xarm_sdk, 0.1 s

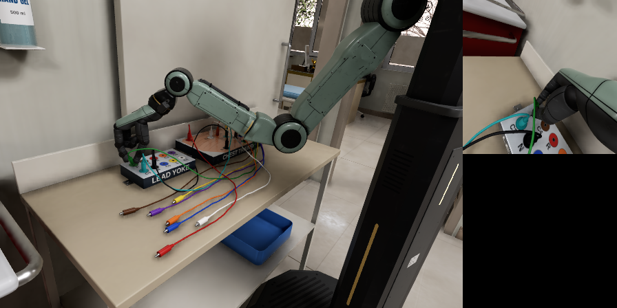R 389 579 67, -6 7 -100, 60 80 2, 1, tips 20 42 149, 21 71 150, 8 52 89, -13 48 80. Base. Camera -378 748 424, 76 -51 -40, -52 -85 9
arm.set_servo_cartesian([388.6, 579.3, 66.7, 178.8, -5.3, 143.2])
arm.set_gripper_position(5)
arm.move_thumb(19.6, 41.7, 148.8)
arm.move_index(21.3, 70.8, 150.4)
arm.move_middle(8.2, 52.3, 89.5)
arm.move_ring(-13.4, 48.4, 79.6)
base.move(0.0, 0.0, 0.0)

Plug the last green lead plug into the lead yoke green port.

arm.set_servo_cartesian([388.6, 579.1, 66.6, 178.8, -5.3, 143.2])
arm.set_gripper_position(4)
arm.move_thumb(20.6, 49.7, 145.8)
arm.move_index(23.3, 62.8, 147.4)
arm.move_middle(8.2, 51.2, 85.5)
arm.move_ring(-13.4, 48.4, 75.6)
base.move(0.2, 0.0, 0.0)
